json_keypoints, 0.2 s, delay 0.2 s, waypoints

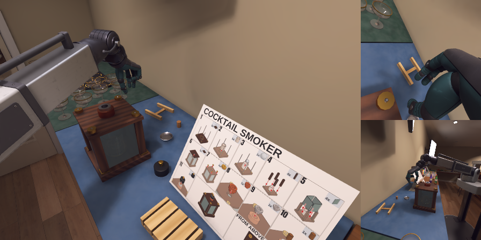R 760 262 1104, 0 0 -100, 92 38 0, 35, tips 15 22 122, 24 73 123, 6 73 123, -9 31 78, -18 32 70. Base. Camera 293 -368 1457, 65 52 -56, 61 -79 -2
{"arm": {"points": [760.0, 262.8, 1224.3, 734.4, 251.7, 1104.3, 785.6, 272.9, 1104.2], "thumb": [15.0, 22.4, 121.6], "index": [24.0, 72.6, 123.0], "middle": [6.3, 73.1, 122.6], "ring": [-8.5, 31.1, 78.0], "little": [-18.2, 32.0, 70.3]}, "base": [0.0, 0.0, 0.000]}

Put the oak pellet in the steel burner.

{"arm": {"points": [838.9, 209.2, 1184.3, 813.5, 197.3, 1064.3, 864.0, 221.6, 1064.3], "thumb": [15.1, 20.9, 121.7], "index": [24.1, 72.8, 123.0], "middle": [6.3, 72.5, 122.8], "ring": [-9.1, 31.0, 77.3], "little": [-18.2, 32.5, 70.9]}, "base": [0.6, 0.2, 0.000]}
